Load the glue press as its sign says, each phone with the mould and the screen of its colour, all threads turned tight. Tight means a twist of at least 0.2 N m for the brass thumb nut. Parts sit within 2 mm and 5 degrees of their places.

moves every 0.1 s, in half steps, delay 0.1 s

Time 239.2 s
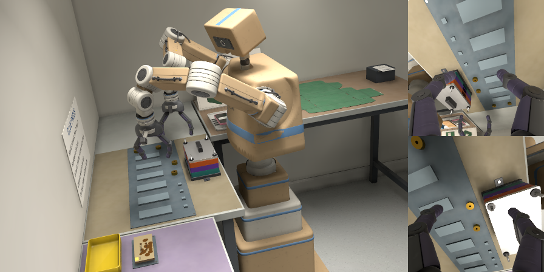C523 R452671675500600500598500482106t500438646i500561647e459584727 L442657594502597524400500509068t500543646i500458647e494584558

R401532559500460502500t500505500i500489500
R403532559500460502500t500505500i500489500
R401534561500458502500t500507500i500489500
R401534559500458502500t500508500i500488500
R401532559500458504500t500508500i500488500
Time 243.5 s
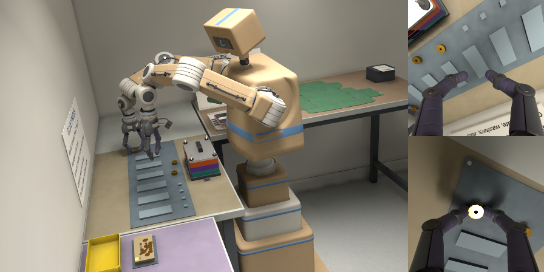C523 R400699706500600500586500552018t500482646i500517646e447610730 L436667619497600500481500402031t500525646i500477646e482587586

R504490500 L497506522500460496500
R506480500 L499504512500474496500
R514462501498502500500 L502502504500488498500
R524444505496504498500
R545428514494504496500
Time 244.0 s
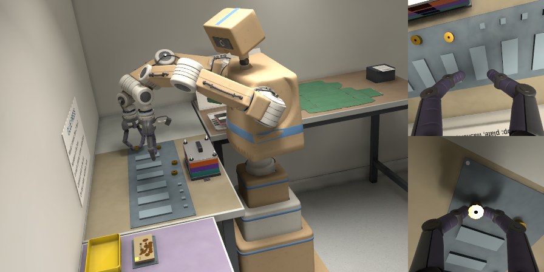C523 R402692707500600499586500551018t500482646i500517646e449605734 L435669623500600499502499400035t500526646i500475646e481589592

R565416523490506493500
R581410526485508491500
R588412527483508491500e549448586
R588416527485508491500e554454579
R583420526485508489500e556460567
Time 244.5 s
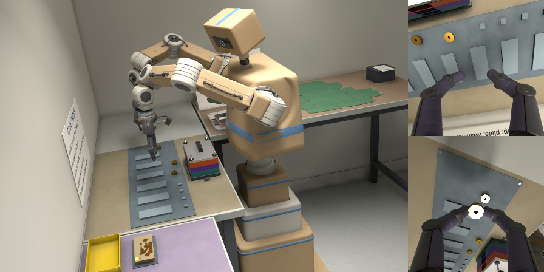C523 R422670713505599486589502545018t500482646i500517646e461592757 L435669623500600500502500400035t500526646i500475646e481589592

R569434520487508491500e549470549
R555446515490506493500e540480540
R541460512492504494500e527490527
R528472507
R516486503498502496500
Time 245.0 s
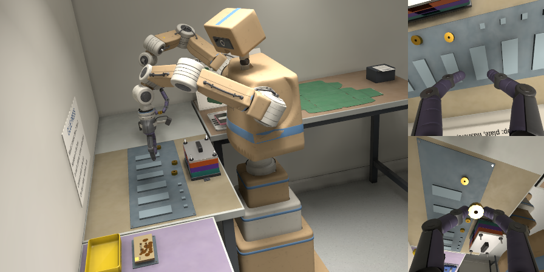C523 R435658717509597478591501540018t500482646i500517646e471587768 L435669623500600500502500400035t500526646i500475646e481589592

hold
hold
hold
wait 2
R502496496 L504498498
L504498496
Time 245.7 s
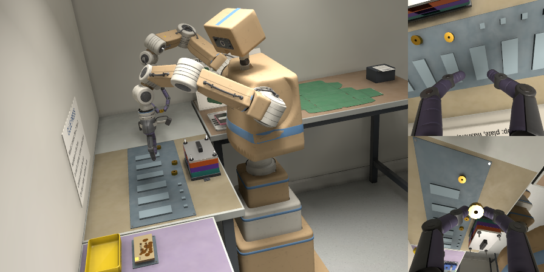C523 R435657717510597477592500540018t500482646i500517646e471587769 L435669623500600500501500400035t500526646i500475646e481589591

hold
hold
hold
B499500496
B494499484
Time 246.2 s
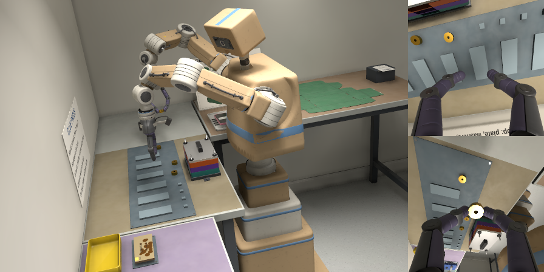C523 R435657717510597477592500540018t500482646i500517646e471587768 L435669623500600500501500400035t500526646i500475646e481589591

B487498467
B481497451
B478496440
B475496433
B474497431
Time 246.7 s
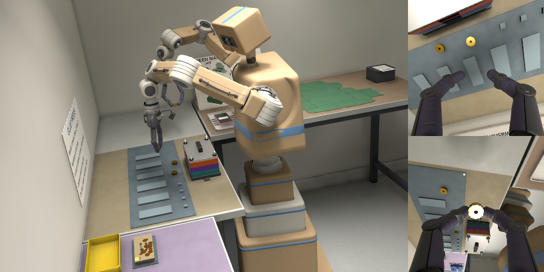C523 R456657738505597475597500522018t500482646i500517646e501587782 L439669645500600500483500401035t500526646i500475646e479589606

L504498496 B476497436
B480497447
B485497461
B491498478
hold
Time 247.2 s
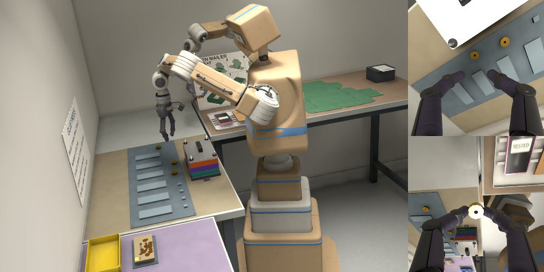C523 R480657754501597475600500505018t500482646i500517646e531587789 L448669665500600499467499406035t500526646i500475646e479589620

hold
hold
hold
hold
L504520496
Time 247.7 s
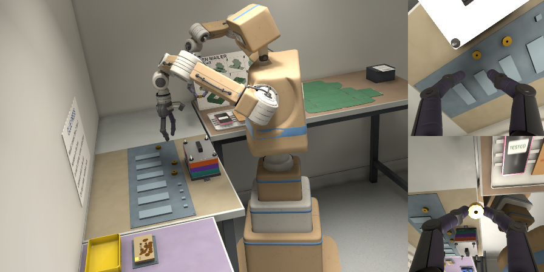C523 R480657754501597475600500505018t500482646i500517646e532587789 L447669665500600500467500406035t500526646i500475646e479589620

L502546494
L502566494500498500500
L502574494
L504572494502498500500
L504558496
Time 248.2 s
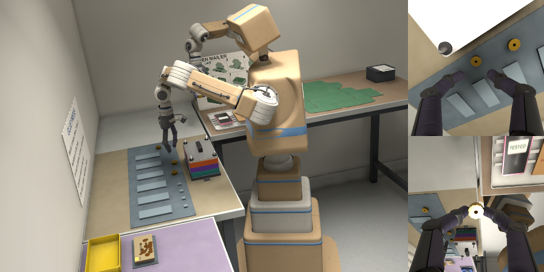C523 R480657754501597475600500505018t500482646i500517646e532587789 L447684664500600499467499405035t500526646i500475646e474596618

L504542496
L502526496
L502512498
L502502498
hold
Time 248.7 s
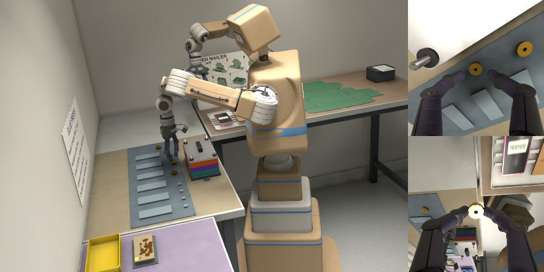C523 R480657754501597475600500505018t500482646i500517646e532587789 L447692664500600500468500405035t500526646i500475646e471603618

hold
L502514498
L502530498
L502532498
L502520498
L502508498
